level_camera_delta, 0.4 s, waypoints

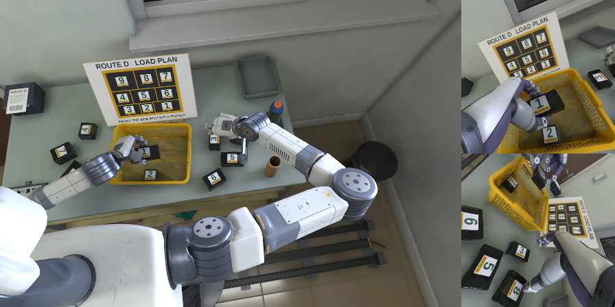R -16 924 431, 5 95 31, -98 -1 20, 95, tips 15 -8 124, 24 102 125, 6 101 125, -10 40 66, -22 39 59. L -297 900 342, 32 95 6, 19 -1 -98, 43, tips 15 -17 124, 24 -76 125, 6 -76 125, -10 -42 56, -22 -42 51. Base. Camera 1052, 1 93 36, 100 -1 0

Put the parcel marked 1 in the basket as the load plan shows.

R562542529502506498500t500500500i500499500m500500500r500500500l500500499 L568540483500519500486t502474493i499514497m500513496r500500500l500500500 B500500500
